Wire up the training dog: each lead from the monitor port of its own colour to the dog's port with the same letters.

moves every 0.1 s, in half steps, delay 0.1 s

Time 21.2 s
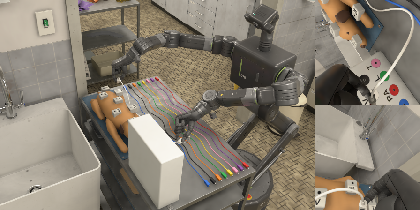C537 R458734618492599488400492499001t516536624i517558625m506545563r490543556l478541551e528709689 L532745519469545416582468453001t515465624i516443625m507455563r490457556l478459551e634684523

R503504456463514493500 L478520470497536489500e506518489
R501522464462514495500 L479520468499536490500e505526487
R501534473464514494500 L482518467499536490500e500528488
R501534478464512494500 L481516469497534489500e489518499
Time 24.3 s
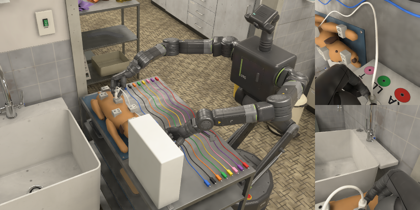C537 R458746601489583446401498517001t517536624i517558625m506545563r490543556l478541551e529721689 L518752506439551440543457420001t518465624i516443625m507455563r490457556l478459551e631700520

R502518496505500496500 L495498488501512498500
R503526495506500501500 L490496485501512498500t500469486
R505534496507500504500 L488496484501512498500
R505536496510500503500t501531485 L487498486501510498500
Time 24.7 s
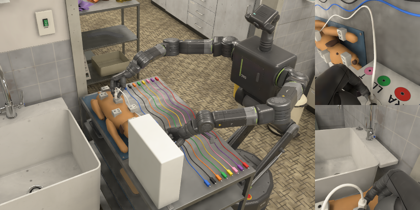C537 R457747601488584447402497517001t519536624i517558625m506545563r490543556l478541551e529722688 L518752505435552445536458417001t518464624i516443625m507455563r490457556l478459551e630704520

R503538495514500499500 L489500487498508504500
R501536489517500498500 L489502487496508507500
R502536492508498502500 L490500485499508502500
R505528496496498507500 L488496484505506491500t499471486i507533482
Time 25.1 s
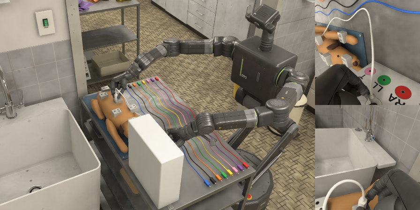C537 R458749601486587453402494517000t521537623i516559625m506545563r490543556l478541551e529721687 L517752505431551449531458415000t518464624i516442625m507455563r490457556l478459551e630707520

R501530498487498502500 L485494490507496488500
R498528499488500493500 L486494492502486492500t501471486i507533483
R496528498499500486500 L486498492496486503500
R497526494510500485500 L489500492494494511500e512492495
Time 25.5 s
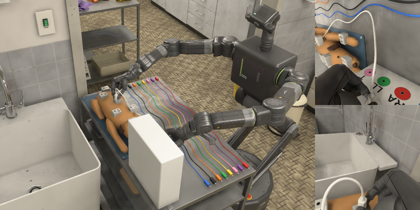C537 R458749601485583446402493517000t521537623i516559625m506545563r490543556l478541551e529723690 L517752505436558449531458415000t520463623i516441626m507455563r490457556l478459551e627705522

R498522492 L493502492496498511500e511492492
R499520493506500497500 L497502494e508498493
R498512495499500497500 L499500497498496504500e507492495
R497504496497500494500 L502500501498494504500e507488495
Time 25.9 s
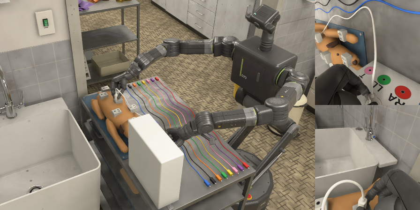C537 R458749601488585449402496517000t521537623i516559625m506545563r490543556l478541551e529722688 L517752505434553447534458416000t520463623i516441626m507455563r490457556l478459551e630704520

R496494498496500491500 L504500505498492504500
R498488499 L508500507
R499490497497500496500 L507500504
R501494498 L504500502500498500500
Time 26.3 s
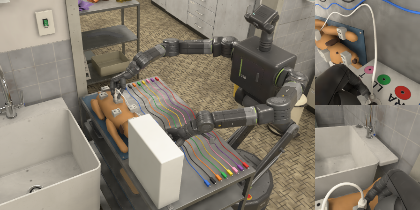C537 R457748601491585448402501517001t520536624i516558625m506545563r490543556l478541551e529721688 L518752505435551444538458418000t518463624i516441626m507455563r490457556l478459551e632702519

hold
hold
R501496498t500525490i504477490 L503500499t501477490i505525489
R501498498t500509497i501492497 L501498498t500492497i502509497
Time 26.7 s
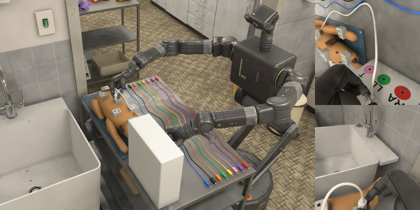C537 R457748601492584447402502517001t519536624i516558625m506545563r490543556l478541551e529721688 L518752505436551443539458418000t518463624i516441626m507455563r490457556l478459551e632701520

Rt500499500i500501500 L502498501t500501500i500499500
R503496499t500499500 Lt500501500i500499500
R503494499t500499500i500502500 L504498502t500501500i500499500
R504492502t500498500i500502500 L505496503t500502500i500498500
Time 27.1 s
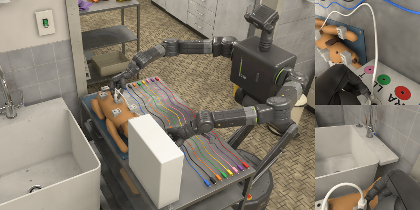C537 R457748601492584447402501517004t520533624i516560625m506545563r490543556l478541551e529721688 L517752505436551443539458418004t519466624i516439626m507455563r490457556l478459551e632701520

R503486506t499494500i499505500m500500502r500499501l500499501 L511492506t499505500i499495500m500500502r500501501l500501501
R505478512502498501500t497493500i499507500r501497503l500499504 L517486511t498508500i499493499m500499504r500501502l500501504
R506466519508496502500i500505500m500499507r500498506l500499503 L523480517501492503500t497506500i499495499m500500505r500502506l500501503
R507460524514494503500t497498500i500502500m500497506l501499506 L526478523500484504500m500502508r500501504l501501506
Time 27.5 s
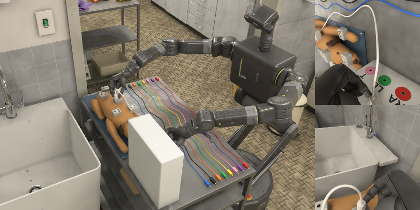C537 R458746602492585448401501516013t518528624i515566625m506545564r490540558l478540554e529719690 L519751507436551443539458418012t517472624i515434625m507455566r490458558l478460553e634698519

R506460526520492504500m500499507r500500503 L527476526501478507500m500502506r500503504
R505464528527492505500m500500505r500500502l501499504 L529478527502474508500m500500503r500502503l501501504
R507470533529490505500t499500500r500500502 L530478528502470508500m500500502r500501503l500500502e504430525
R507478541529490505500m500500502r500500502 L535476533505468507500m500500502e512458511
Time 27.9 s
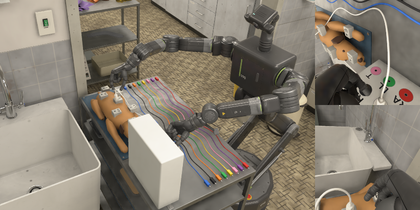C537 R458738609492592461401496511014t516527624i515567625m507543572r490540563l479539559e529714691 L525746512443548433554460426014t515474624i515432625m507456572r490461563l479461559e637683522

R506486551531490506500t499502500i499498500r500500503 L536474534504468509500t499499500i500501500r500499503l500500501e520492493
R509490559533488507500t500508498i500493498r500500502 L545474527503464511500t500498500i501502500r500499502e524504486
R510498565536486506500t500502500i500498500 L552482517502462513500t501487497i502512497m500500499r500499499l501500499
R509504567537486507500t501508498i502492498 L552498497502462513500t500498500i500503500m499500501r500500501l501500500
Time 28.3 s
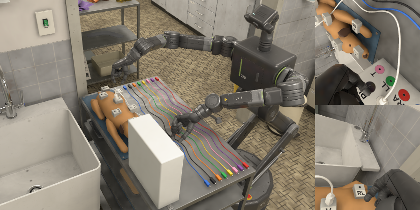C537 R459737620491598481400491501008t515531624i515563624m507543574r490540566l479539559e529711696 L533742517457547423572465439012t515472624i515433625m507457574r490460566l479461560e641682520

R507514566537486507500t502516495i503484495m500500497r500500497l500500498 L548516479502462513500t501491498i501509498m500500499r500500499l500500499
R507524563537488507500t500502500i500498500m500501500r500501500l501500500 L545530463503460511500t499505502i499495502m500500501r500500501l500500501
R507532558537488507500t499492502i498508502m500500501r500500501l500500501 L542532461503462511500t500495499i500505499m500499500r500500499l500500499
R509538555537486507500 L541532459503462511500t499506502i499495502m500500501r500500501l500500501
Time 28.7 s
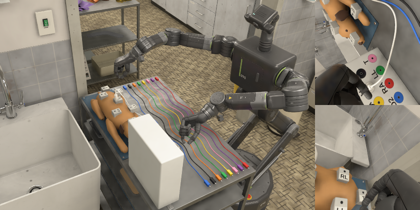C537 R460740635486599506401487489000t516538622i517556623m507543572r490540564l479539559e531711703 L543745512476546414588473461004t515467623i516439624m507457573r490460565l479461559e644688517

R509540555537486507500r500500501 L541532459503462511500
R509542555536488506500 L538534459503462511500e497524494
R509542555536488506500 L538534459501462510500t500502500e492522498
R508542557537486507500 L539534458501462510500e496524495
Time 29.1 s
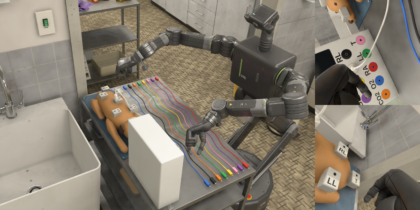C537 R461749647481593530404488476010t515529624i515564625m507543574r490540566l478539560e533713709 L552752504496547412597481485009t515471625i515436626m507457574r490460566l479461560e644693515

R508542557537486507500 L539532458503462511500e493528496
R509544555537488507500 L539532458503462511500e496530495
R509544555536488509500 L536532458503462511500e489528499
R507546545535486508500 L530536466501462510500e480530503
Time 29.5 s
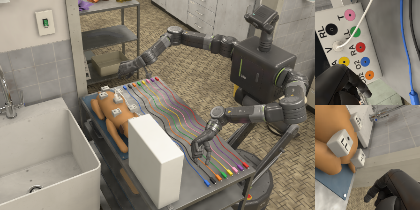C537 R462758659472581551407491464010t515529624i515564625m507543574r490540566l478539560e536715714 L560760495516549414599488512010t515471624i515436626m507457574r490460566l479461560e643699514

R507550533536486506500 L519540474501462510500e471536507
R505548516537486507500 L508542486502462513500e460534515
R503546504537488507500 L500540491502464513500e455534519
R501538498531490506500 L497532496502470508500
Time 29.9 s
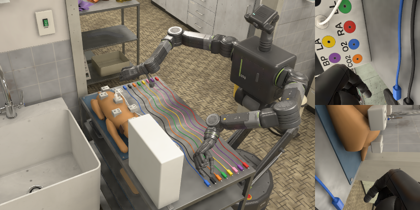C537 R463768666463565567411497454010t515529624i515564625m507543574r490540566l478539560e535718714 L564768491534552422593495538010t515471624i515436626m507457574r490460566l479461560e636705517

R504528497520492504500 L499524497502478505500
R504512497510496503500 L501508498500488504500
hold
hold
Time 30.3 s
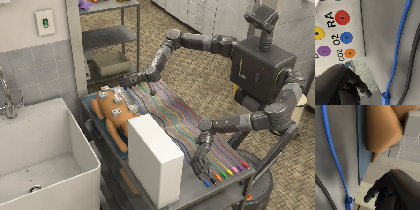C537 R462773666459555573414501450010t515529624i515564625m507543574r490540566l478539560e535720711 L563772490543554428587498550010t515471624i515436626m507457574r490460566l479461560e632709518

R502496501
L502500501
hold
hold
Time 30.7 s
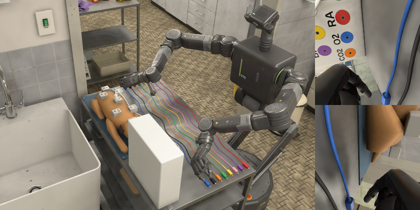C537 R462772666459555573413501450010t515529624i515564625m507543574r490540566l478539560e535720711 L563773491542554428587498550010t515471624i515436626m507457574r490460566l479461560e632709518

L503498499
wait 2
R503504499 L501506498
R503510499503500499500 L501512498
R502518496 L501520498
R502520496 L501522498
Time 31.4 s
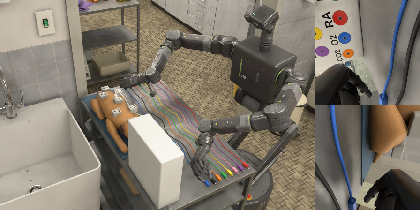C537 R462775666459554573413502450010t515529624i515564625m507543574r490540566l478539560e534721710 L563775490543554428587498550010t515471624i515436626m507457574r490460566l479461560e632710519

R502520496 L503522499
R501516498t500503500i500499500 L503518499500500500500t500497500i500504500
R503510499t500505500i500497500 L503514499t500495500i500506500
R503504499 L500508500i501507500
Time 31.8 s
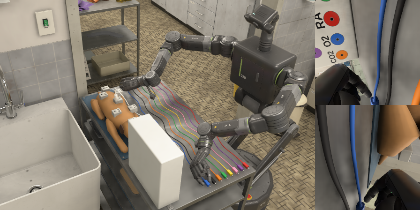C537 R462779665459554574413502450008t515531624i515563625m507543574r490540566l478539560e534722709 L563779490543554428587498550006t515469624i515439626m507457574r490460566l479461560e631713519

R501500498t500504500i500496500 Lt500496500i501507499
Rt500504500i500496500 Lt501499500i501503499
Rt500504500 Lt502487496i502514495m500500499r500500498l500500498
Rt501504499i501496499 Lt504474490i505524489m500500497r500500497
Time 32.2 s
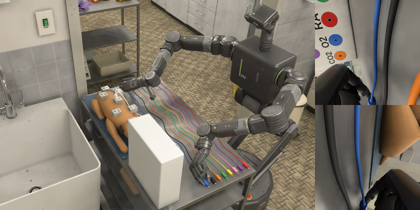C537 R462779665459554573413502450003t515534625i515560626m507543574r490540566l478539560e534723709 L563780490543554428587498550003t515468625i516443626m507457574r490460566l479461560e631713519

Rt502517494i503484494m500500498r500500498l501500498 Lt504467484i506532483l501500497
Rt503528487i505473487m500500497r500500497l501500497 Lm500500497r500500497
Rt504531485i506470485m500500497 Li507532483m500500497r500500497l501499497
Rt504531485i505469484m500500497r500500497l501500497 Lm500500497r500500497
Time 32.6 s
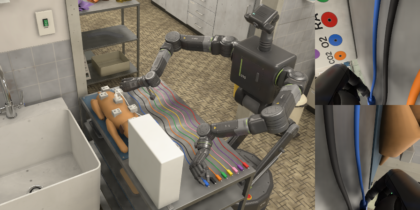C537 R462779665459554573413502450000t515537624i516559625m507543571r490540563l479539557e534723709 L563780490543554428587498550000t514465623i516443626m507456570r490460562l479460556e631713519

Ri506469484m500500497r500500497 Lt505469486m500500497r500500497l500500498
Rm500500497l501500498 Lm500500497r500500497l500500498
Rm500500497r500500497l500500498
L504496497m500500497r500499498l500499498
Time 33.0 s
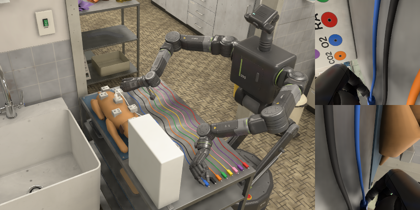C537 R462779665459554573413502450000t515537624i516559625m507543568r490540560l479539555e534723709 L563780490543554428587498550000t514465623i516443626m507456567r491460559l479460554e631713519

Rm500500497r500501497l500500498
hold
Rm500500497l500501498 Lm500499498r499499499l500499498
hold
Rt505530485m500501498r499501499
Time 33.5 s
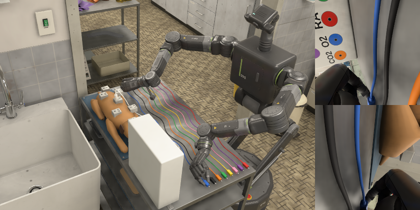C537 R462779665459554573413502450000t515537624i516559625m507544564r491541558l479540552e534723709 L563780490543554428587498550001t514465624i516443626m507455564r490459557l478458551e631713519

R503490499 L503494499t506469486r500499499
R503476499t505530486l500501499 L503486499
R505454496496502500500r500501499 L504476500501504498500
R508432490489504499500 L504468502499510497500
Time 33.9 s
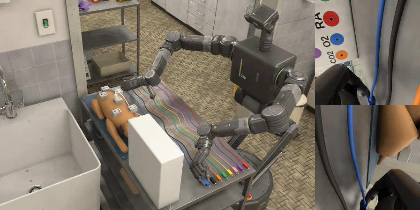C537 R462775665459555573413502450000t515537624i516559625m507544563r490542557l478541551e534721710 L563777490542554427587497549001t515465624i516443626m507455563r490458556l478458551e632712519

R517422473480506496500 L504462502498518495500
R532424447472510494500 L503460504498528492500e528464486
R541432429467512493500 L497458510499534490500e527462488
R545436418463514493500 L489458517499536490500e525462491
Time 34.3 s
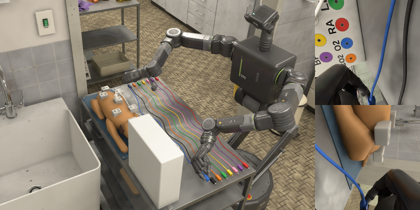C537 R467761655466569564410496456000t515537624i516559625m507545563r490542556l478541551e533717709 L562770491532551420594493533001t515465624i516443626m507455563r490458556l478458551e637705516

R545438418463514493500 L480460523499534490500
R545436418463514493500 L475464529497536489500
R546440420463514493500 L473468533497536489500
R546438420463514493500 L471466532499534490500
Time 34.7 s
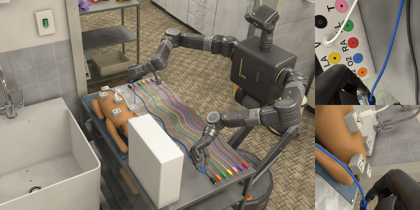C537 R476750638475585546406490467000t515537624i516559625m507545563r490542556l478541551e531713701 L556762496514548413599486509001t515465624i516443626m507455563r490458556l478458551e640700515

R547440418463514493500 L469466531499534490500
R542442418464514494500 L469470527499534490500
R536444413463514493500 L466478520499536490500e503478504
R529450409463512493500 L464488512499536490500e500482504
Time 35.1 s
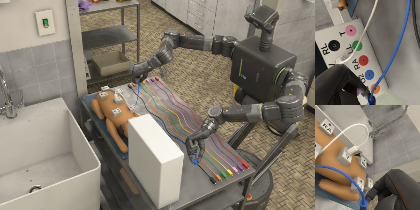C537 R485739620482595524403487479000t515537624i516559625m507545563r490542556l478541551e529711691 L549757502496546411597479485001t515465624i516443626m507455563r490458556l478458551e641695516

R521458404463512493500 L465500501497536489500
R508466402463512493500 L469508490497536489500
R498474399463514493500 L475516484499536490500
R490480397463514493500 L482520479499536490500
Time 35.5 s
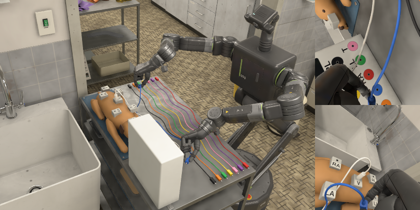C537 R487732599488599500401488492000t515537624i516559625m507545563r490542556l478541551e528710677 L541758501477545414588471462001t515465624i516443626m507455563r490458556l478458551e641694516

R486486397462514495500 L486522479499536490500e508512493
R482488399463512496500 L487520477499534490500e506514494
R484498405462512495500 L487522477499534490500e499512497
R484514413462514495500 L487522477497536489500e490496506
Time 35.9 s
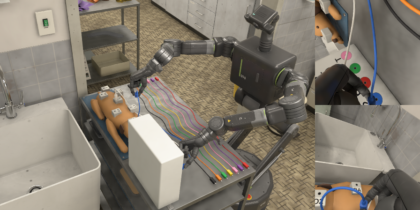C537 R483730577492597475400492503000t515537624i516559625m507545563r490542556l478541551e530711662 L537763496460547421574465442001t515465624i516443626m507455563r490458556l478458551e643696515

R487528436466512495500 L489524487500534488500e472476519
R492530461474508497500e503522486 L490516492500528491500e458460532
R496530482479508497500e501528498 L488504489497518496500e468480521
R498526487480506498500 L486498488494514499500e500534491
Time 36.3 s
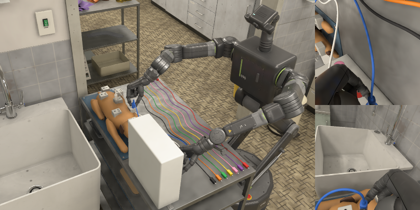C537 R481736566492590458401497512000t515537624i516559625m507545563r490542556l478541551e531716658 L534767493448549430559460429001t515465624i516443626m507455563r490458556l478458551e637691519

R499528486481506497500 L494508490497516496500e521574470
R498528483481506497500 L500512487499518493500e529578472
R500522484485506499500 L500504488500516496500e516560484
R501514494491504500500 L501504498499510497500e507538492
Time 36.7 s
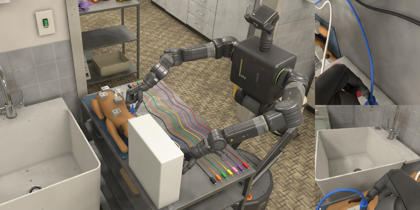C537 R480742562492584447401501516000t515537624i516559625m507545563r490542556l478541551e531722658 L532769490443550435550458424001t515465624i516443626m507455563r490458556l478458551e641704514

L501498503
hold
hold
hold
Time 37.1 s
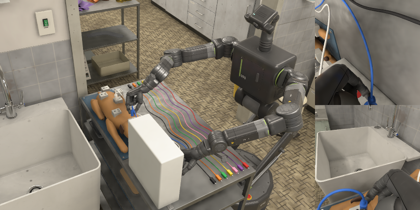C537 R480742562492584446401501517000t515537624i516559625m507545563r490542556l478541551e531722658 L532769490442550436548457423001t515465624i516443626m507455563r490458556l478458551e642705514

hold
R501498503 L501498503
R502500505 L500498504
hold
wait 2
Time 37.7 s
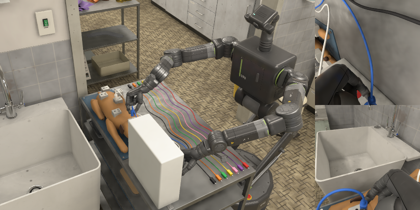C537 R480743562492584446401501517000t515537624i516559625m507545563r490542556l478541551e531722659 L532769491442550436548457423001t515465624i516443626m507455563r490458556l478458551e642706514

R499498497 L496496503500502500500
R498498492 L495496502
R498498483 L491496500503504499500
R497500480498500499500t506530486r500501499l500501500 L490494497
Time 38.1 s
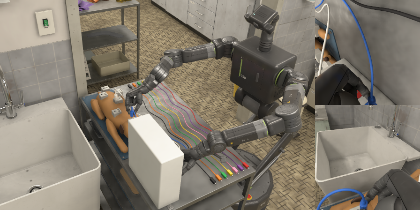C537 R480743560492584446401501517000t515537624i516559625m507545563r490542556l478541551e531722656 L531769490441550437547458422001t515465624i516443626m507455563r490458556l478458551e641707514

R499504486497500501500 L491498495
R500508496 L490496497
R502510501 L492496498500502500500
R501510503 L495496497500504500500
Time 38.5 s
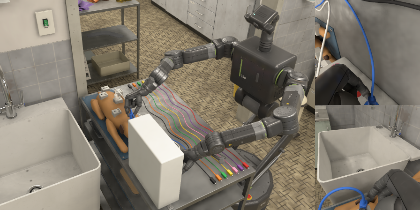C537 R480745558491583445401501517000t517537624i516559625m507544563r490543556l478542551e532723655 L529769489440551438546458421001t516465624i516443626m507455563r490458556l478458551e639710515

R502510501499500502500 L497496496500504500500
R502508501500500504500
hold
hold
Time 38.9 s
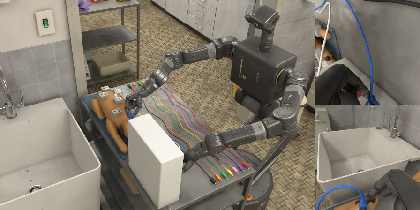C537 R479745558489583445401498517000t517537624i516559625m507544563r490543556l478542551e532723655 L529769489439551439544458420001t516465624i516443626m507455563r490458556l478458551e639711515

R503504499
Rt502530486
hold
R503506499500500500500 L497498496500502500500
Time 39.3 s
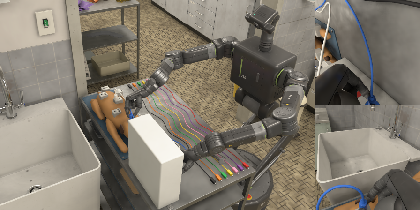C537 R479745558489583445401498517000t517537624i516559625m507544563r490543556l478542551e532724655 L529769489439551439544458420001t517465624i516443626m507455563r490458556l478458551e639711515

R503506499499500502500
R504512500501500503500 L495496493499506497500
R504522500503500506500 L490494490499508497500
R505528498507500508500 L487496486501510498500
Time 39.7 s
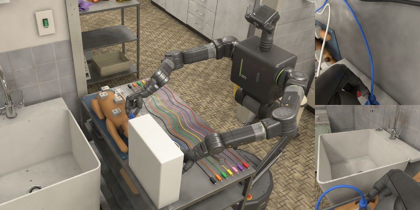C537 R480746558487582445402495517000t517537624i516559625m507544563r490543556l478542551e532724656 L528769489438553442540458419001t518465624i516443626m507455563r490458556l478458551e638713515

R505532498507500508500 L485496485501508498500
R503534495510500503500 L485498485499508502500t500470486m500500499r500499500
R502534492516500500500 L487500486496508507500
R504528493512500502500t499528487 L489500483497508505500t500470485i507533482
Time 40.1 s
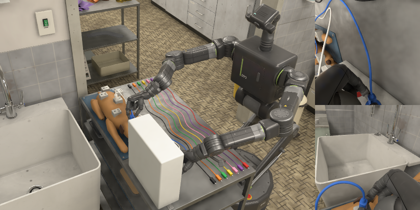C537 R480748558482584449402489517000t519538624i516560625m507544563r490543556l478542551e533724654 L527769489434553446535458416000t520464623i516443626m507455563r490457556l478458551e636716516

R506528497502500508500t501529485 L489496483502506496500
R504530500493498505500 L487494486506500489500
R501530503487498495500 L488494493504490489500
R497526501491500488500 L489496494500486496500
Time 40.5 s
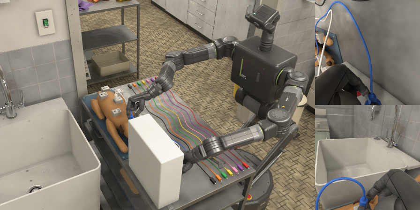C537 R480748559479581445402486517000t520540623i515561625m507544563r490543556l478542551e532726657 L527769488437558449532459415000t520464623i516443626m507455562r490457556l478458551e633716518

R496524498503500486500 L489500494496490507500
R498522495510500490500 L494502494494496511500
R500520496 L498500495
R499514497 L500500496498498504500
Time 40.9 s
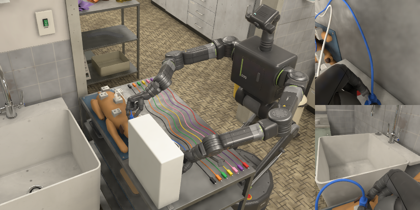C537 R480748558483583446402491517000t520539623i515561625m507544563r490543556l478542551e532725656 L527769488437554445537458417001t520465623i516443626m507455562r490457556l478458551e635716517

R498506499499500493500 L503500499498494504500e511486492
R498498499496500491500 L507500504498492504500
R497490501494500490500 L511500506496494503500
R499488502 L511500506499496502500
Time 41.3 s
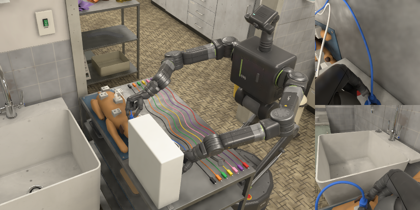C537 R480747558487582445402496517000t518537623i516560625m507544563r490543556l478542551e532725656 L527769488437552442540458419001t518465623i516443626m507455562r490457556l478458551e637713515

R502492501i506470485 L507498504
R502494501498500499500
Rt502530485 L505496503
hold
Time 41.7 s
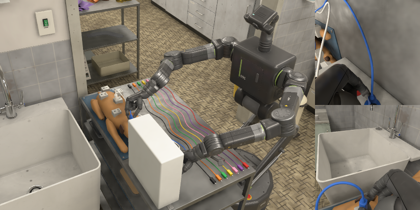C537 R480747558489582444401498517000t518538623i516560625m507544563r490543556l478542551e532724656 L527769488438552442541458419001t518465623i516443626m507455562r490457556l478458551e638713515

hold
R502496501t501516494i503484494 L503498499t501484494i503517493
Rt500499500i500499500 L501498498t501500500i500501500
Ri500501500 Lt500501500i500499500
Rt500498500i500501500 L502496501t500502500i500499500
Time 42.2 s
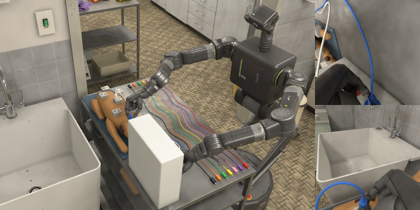C537 R480747558488582444401498517002t518536624i515562626m507544563r490543556l478542551e532724656 L527769488438552442541458419003t518466624i516441626m507455562r490457556l478458551e638713515

R502496501t500499500i500501500 L504496502t500502499i500499499
R503492504t500498500i500502500 L505496503t500503500i500499500
R505484512t499493500i500506499m500500503r500499504l501498502 L508492507t499507500i500492499m500501504r500501502l500501503
R506472522502500501500t498492501m500499504r500499503l500499503 L511488513500498500500t498506501i499491499r500502506
